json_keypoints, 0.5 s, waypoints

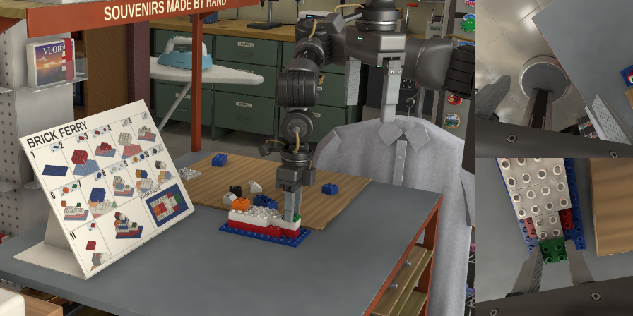R 414 -376 58, 1 0 -100, -69 -72 0, 31. L 457 6 397, 0 0 -100, 0 -100 0, 110. Base. Camera 992 965 639, -30 -91 -30, -95 30 3
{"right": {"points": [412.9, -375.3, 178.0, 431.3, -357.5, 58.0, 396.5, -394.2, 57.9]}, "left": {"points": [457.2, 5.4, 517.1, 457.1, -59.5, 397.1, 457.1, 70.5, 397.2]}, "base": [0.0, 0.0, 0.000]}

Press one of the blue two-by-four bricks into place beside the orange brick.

{"right": {"points": [413.1, -378.5, 190.3, 435.2, -355.8, 70.4, 392.1, -401.2, 70.2]}, "left": {"points": [457.5, 5.0, 517.4, 457.5, -59.9, 397.3, 457.4, 70.1, 397.4]}}
